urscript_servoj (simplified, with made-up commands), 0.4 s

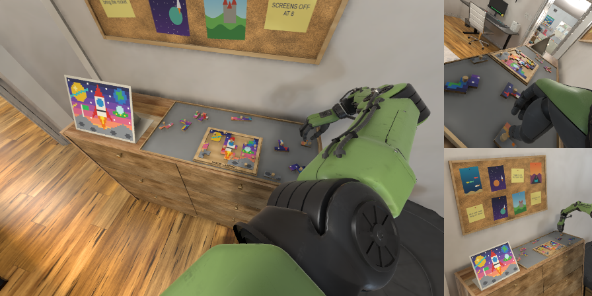R joints -60 91 37 82 56, 230 -657 65, 0 8 -100, 72 69 5, 19, tips 15 30 125, 24 63 125, 6 63 125, -10 40 66. Torso joints 808. Base. Head -40 52. Camera 107 -49 606, 47 -39 -79, -64 -77 0
servoj([-1.0473, 1.5865, 0.6406, 1.4255, 0.9760])
rq_move(206)
set_thumb([0.015, 0.030, 0.125])
set_index([0.024, 0.063, 0.125])
set_middle([0.006, 0.063, 0.125])
set_ring([-0.010, 0.040, 0.066])
set_torso([0.808])
set_base([0.000, 0.000, 0.0000])
set_head([-0.6960, 0.9079])

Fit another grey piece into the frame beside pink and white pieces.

servoj([-1.0412, 1.5501, 0.5912, 1.4355, 0.9995])
rq_move(207)
set_thumb([0.015, 0.030, 0.124])
set_base([0.000, 0.000, 0.0001])
